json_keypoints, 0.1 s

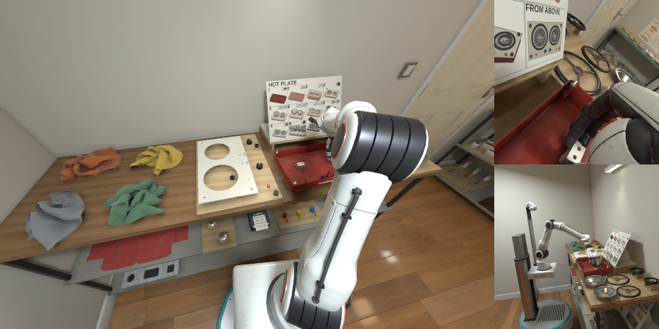R 619 -354 41, 0 -5 -100, 35 -94 5, 23, tips 21 43 176, 33 83 176, 8 93 178, -14 61 80, -31 59 72. Base. Head -5 45. Camera 22 148 621, 70 -6 -71, -9 -100 0
{"arm": {"points": [619.8, -347.8, 160.5, 612.0, -333.9, 39.6, 626.9, -374.5, 41.7], "thumb": [21.2, 43.2, 175.8], "index": [32.8, 82.5, 176.1], "middle": [8.4, 93.1, 177.5], "ring": [-14.0, 61.0, 79.6], "little": [-31.2, 59.5, 72.1]}, "base": [0.0, 0.0, 0.000], "head": [-0.087, 0.787]}

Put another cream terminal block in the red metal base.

{"arm": {"points": [619.6, -348.3, 157.9, 611.7, -332.9, 37.0, 627.1, -375.0, 39.0], "thumb": [21.2, 42.1, 175.8], "index": [32.8, 84.0, 176.1], "middle": [8.4, 94.7, 177.5], "ring": [-14.2, 61.3, 79.4], "little": [-30.4, 59.0, 72.0]}, "base": [0.2, 0.0, 0.000], "head": [-0.087, 0.784]}
